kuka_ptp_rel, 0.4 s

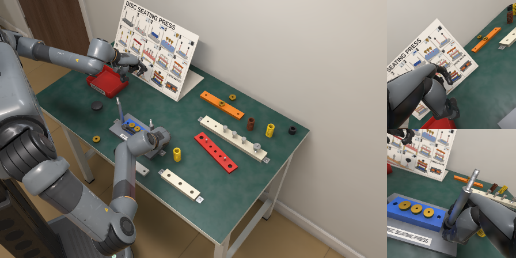R joints 21 44 -67 111 9 -43 74, 456 -7 41, -9 34 -94, 97 25 0, 40, tips 17 18 124, 26 75 125, 6 75 125, -13 40 66. L joints 3 58 -33 128 13 -74 69, 490 259 145, 0 0 -100, -97 -26 0, 19, tips 17 -22 108, 26 -70 109, 6 -44 75, -13 -40 67. Torso joints 729. Base. Camera 182 -833 1222, 29 54 -79, 88 -47 0

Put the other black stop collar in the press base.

R: PTP_REL {A1 1.19, A2 3.37, A3 1.60, A4 6.14, A5 3.37, A6 -3.61, A7 -0.54}
R: GRIP(40.6)
L: PTP_REL {A1 -0.01, A2 0.00, A3 -0.02, A4 0.05, A5 -0.05, A6 -0.05, A7 0.03}
